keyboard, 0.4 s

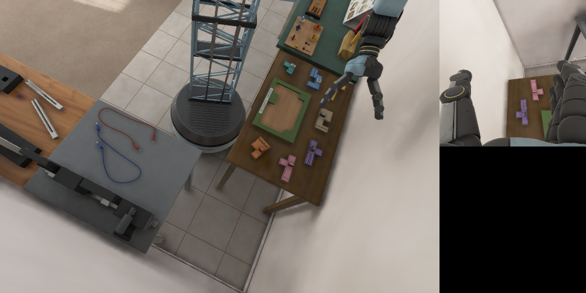R 559 668 442, -17 54 -82, -83 37 41, 152, tips 0 -92 176, 30 90 178, 0 90 178, -30 90 178. Base. Camera 1113, 12 92 37, 99 -13 0

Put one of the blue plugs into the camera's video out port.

> f42
